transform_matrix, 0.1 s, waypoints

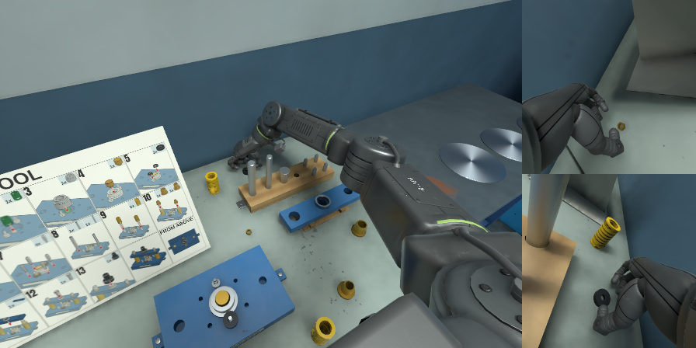R 631 -246 13, 0 0 -100, 37 93 0, 25, tips 13 13 91, 13 65 91, 5 37 63, -9 33 56, -18 32 50. L 570 441 40, -1 -1 -100, -84 54 0, 19, tips 13 -17 91, 14 -61 92, 5 -36 62, -8 -34 56, -18 -32 50. Base. Head -27 46. Camera 127 -36 555, 62 -32 -72, -46 -89 0
right matrix: -0.931 0.365 -0.001 0.631 0.365 0.931 -0.002 -0.246 0.000 -0.002 -1.000 0.013; gripper: 0.025; thumb: 0.013 0.013 0.091; index: 0.013 0.065 0.091; middle: 0.005 0.037 0.063; ring: -0.009 0.033 0.056; little: -0.018 0.032 0.050
left matrix: -0.540 -0.841 -0.011 0.570 -0.841 0.540 -0.009 0.441 0.013 0.004 -1.000 0.040; gripper: 0.019; thumb: 0.013 -0.017 0.091; index: 0.014 -0.061 0.092; middle: 0.005 -0.036 0.062; ring: -0.008 -0.034 0.056; little: -0.018 -0.032 0.050
base: 0.000 0.000 0.000
head: -0.478 0.801

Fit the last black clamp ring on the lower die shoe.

right matrix: -0.934 0.358 0.001 0.630 0.358 0.934 -0.002 -0.247 -0.002 -0.002 -1.000 0.013; gripper: 0.026; ring: -0.009 0.034 0.055; little: -0.017 0.032 0.050
left matrix: -0.495 -0.869 0.003 0.577 -0.869 0.495 0.001 0.441 -0.002 -0.002 -1.000 0.010; gripper: 0.018; little: -0.018 -0.033 0.049
base: 0.001 0.000 0.000
